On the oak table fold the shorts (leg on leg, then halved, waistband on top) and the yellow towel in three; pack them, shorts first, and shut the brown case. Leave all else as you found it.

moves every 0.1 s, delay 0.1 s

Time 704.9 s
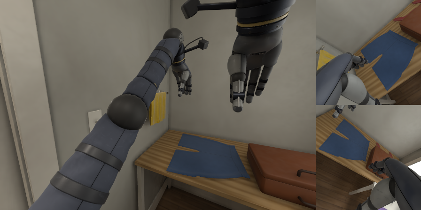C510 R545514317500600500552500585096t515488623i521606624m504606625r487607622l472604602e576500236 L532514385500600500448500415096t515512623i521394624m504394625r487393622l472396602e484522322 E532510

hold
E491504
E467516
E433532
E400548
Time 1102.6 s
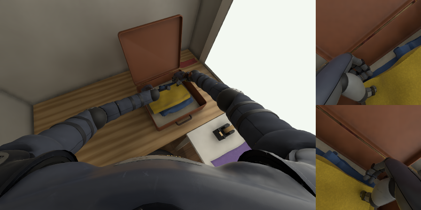C564 R536689390490599504451492587027t515526624i524567625m507568625r490541566l478539560e570602302 L488689364500599510541509409026t515474624i521433625m504432625r488432621l472430610e438615289 E500563

R500486503504500501500i500502500 L499486502503500502500
R501480499502500501500 L501479499502500501500
R501476496501500501500 L502476497502500501500
R501476495501500501500e532482502 L501477495
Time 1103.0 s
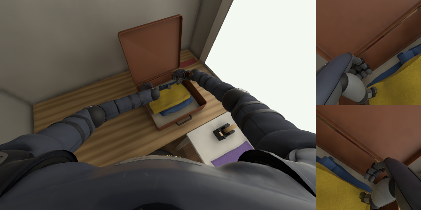C564 R536682391489599509451487586031t515524624i524570625m507570625r490540566l478539560e580599301 L488682364498599514541514410031t514476624i521430625m504430625r488430621l472428610e435614289 E500563

R501477494501500501500e529482501 L501477494501500501500
R501478492501500501500e526484499 L501478494
R500478491501500501500 L500479493501500501500
R499478490501500501500 L500479490502500501500
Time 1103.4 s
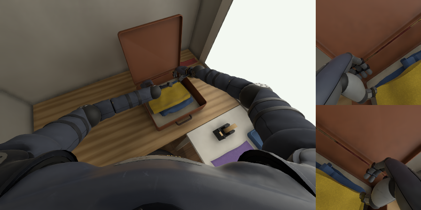C564 R536672388488599511451485586031t515524624i524570625m507570625r490540566l478539560e592592301 L488672362496599516540516410031t514476624i521430625m504430625r488430621l472428610e431613289 E500563

R498479488501500501500 L500479488
R498480488501500501500 L498480488501500500500e490496501
R499482488501500501500 L498482488501500500500
R499485489501500501500 L499485490501500501500
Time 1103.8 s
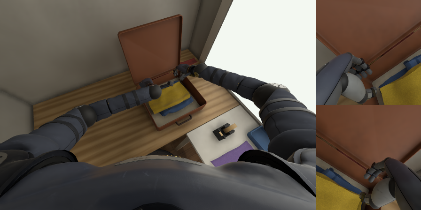C564 R536664384487598513451482586031t515524624i524570625m507570625r490540566l478539560e599590298 L488664357496598519540519410031t514476624i521430625m504430625r488430621l472428610e427613289 E500563

R499489492 L500490492
R499493495 L500494495
L499497498
hold
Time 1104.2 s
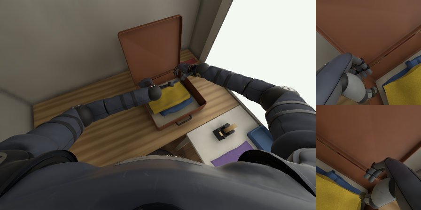C564 R535660381486598514451481585031t515524624i524570625m507570625r490540566l478539560e602590296 L487660354495598519540520411031t514476624i521430625m504430625r488430621l472428610e426613289 E500563

L500500500
hold
hold
hold
hold
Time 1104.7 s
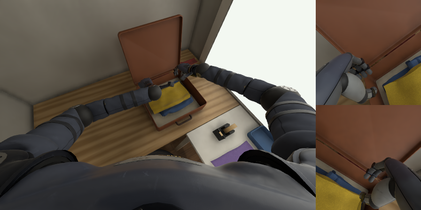C564 R535660380486598513451482585031t515524624i524570625m507570625r490540566l478539560e602590296 L487660354495598519540520410031t514476624i521430625m504430625r488430621l472428610e426613289 E500563

L501500500
hold
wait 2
R501499499
R502500499 B500500502
